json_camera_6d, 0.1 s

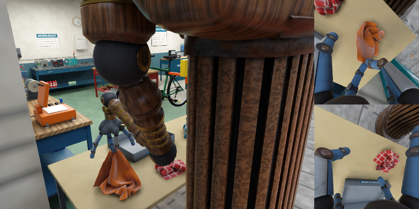R 281 155 1428, -10 99 10, -95 -7 -32, 126, tips 0 -78 179, 146 0 157, 0 68 179, -146 0 157. L -235 241 1138, 2 95 30, 55 24 -80, 0, tips 0 8 178, 116 0 177, 0 -11 179, -116 0 177. Base. Camera 789, -3 -96 -29
{"right": {"position": [0.281, 0.155, 1.428], "rotation": [0.306, 0.127, -0.943, -0.946, -0.067, -0.316], "gripper": 0.126, "thumb": [0.000, -0.078, 0.179], "index": [0.146, 0.000, 0.157], "middle": [0.000, 0.068, 0.179], "ring": [-0.146, 0.000, 0.157]}, "left": {"position": [-0.235, 0.241, 1.138], "rotation": [0.837, -0.178, 0.518, 0.547, 0.238, -0.802], "gripper": 0.000, "thumb": [0.000, 0.008, 0.178], "index": [0.116, 0.000, 0.177], "middle": [0.000, -0.011, 0.179], "ring": [-0.116, 0.000, 0.177]}, "base": [0.000, 0.000, 0.000]}

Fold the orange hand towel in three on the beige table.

{"right": {"position": [0.263, 0.152, 1.414], "rotation": [0.233, 0.089, -0.968, -0.963, -0.117, -0.243], "gripper": 0.109, "thumb": [0.000, -0.070, 0.179], "index": [0.145, 0.000, 0.158], "middle": [0.000, 0.056, 0.179], "ring": [-0.145, 0.000, 0.158]}, "left": {"position": [-0.236, 0.224, 1.127], "rotation": [0.836, -0.177, 0.519, 0.548, 0.234, -0.803], "gripper": 0.000, "thumb": [0.000, -0.021, 0.157], "index": [0.115, 0.000, 0.177], "middle": [0.000, 0.031, 0.145], "ring": [-0.116, 0.000, 0.177]}, "base": [0.000, 0.000, 0.000]}
